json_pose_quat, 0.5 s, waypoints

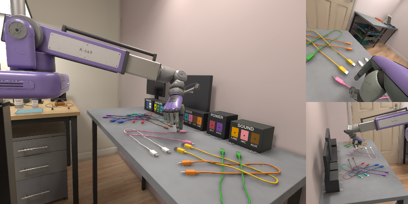R 589 -200 57, 17 -13 -98, -75 -65 -5, 4, tips 15 32 121, 16 66 122, 6 36 86, -9 31 78, -18 32 70. Base. Camera 262 -756 248, 35 93 -14, 94 -34 5
{"arm": {"position": [0.589, -0.200, 0.057], "rotation": [0.024, 0.903, -0.415, 0.108], "gripper": 0.004, "thumb": [0.015, 0.032, 0.121], "index": [0.016, 0.066, 0.122], "middle": [0.006, 0.036, 0.086], "ring": [-0.009, 0.031, 0.078], "little": [-0.018, 0.032, 0.070]}, "base": [0.000, 0.000, 0.000]}

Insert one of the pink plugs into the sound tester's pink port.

{"arm": {"position": [0.610, -0.229, 0.020], "rotation": [0.025, 0.900, -0.422, 0.107], "gripper": 0.007, "thumb": [0.015, 0.029, 0.123], "index": [0.015, 0.066, 0.123], "middle": [0.006, 0.036, 0.087], "ring": [-0.009, 0.032, 0.077], "little": [-0.018, 0.032, 0.071]}}
